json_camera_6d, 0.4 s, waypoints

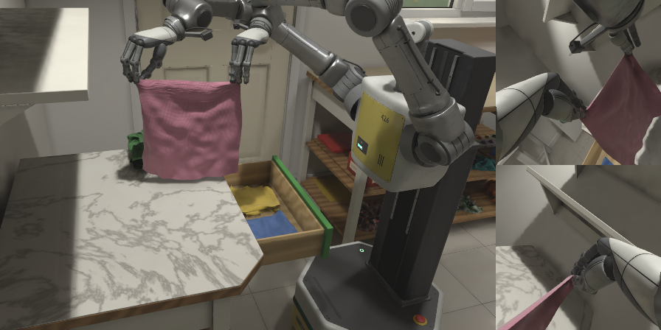R -273 -216 1078, -36 91 19, -66 -11 -74, 0, tips 18 46 132, 25 59 134, 6 63 136, -11 57 131. L -29 -228 1131, -19 98 9, 30 -3 95, 0, tips 18 -47 135, 24 -57 137, 6 -54 135, -11 -51 131. Base. Camera 1457, 5 -87 -49
{"right": {"position": [-0.273, -0.216, 1.078], "rotation": [0.657, 0.393, -0.644, -0.662, -0.108, -0.742], "gripper": 0.000, "thumb": [0.018, 0.046, 0.132], "index": [0.025, 0.059, 0.134], "middle": [0.006, 0.063, 0.136], "ring": [-0.011, 0.057, 0.131]}, "left": {"position": [-0.029, -0.228, 1.131], "rotation": [-0.935, -0.213, 0.284, 0.296, -0.029, 0.955], "gripper": 0.000, "thumb": [0.018, -0.047, 0.135], "index": [0.024, -0.057, 0.137], "middle": [0.006, -0.054, 0.135], "ring": [-0.011, -0.051, 0.131]}, "base": [0.000, 0.000, 0.000]}

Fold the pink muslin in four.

{"right": {"position": [-0.271, -0.193, 1.075], "rotation": [0.656, 0.397, -0.642, -0.662, -0.107, -0.742], "gripper": 0.000, "thumb": [0.019, 0.059, 0.127], "index": [0.023, 0.052, 0.131], "middle": [0.006, 0.056, 0.132], "ring": [-0.011, 0.057, 0.131]}, "left": {"position": [-0.030, -0.212, 1.134], "rotation": [-0.941, -0.206, 0.269, 0.283, -0.044, 0.958], "gripper": 0.000, "thumb": [0.021, -0.069, 0.126], "index": [0.022, -0.042, 0.131], "middle": [0.006, -0.048, 0.132], "ring": [-0.011, -0.052, 0.131]}, "base": [0.000, 0.000, 0.000]}
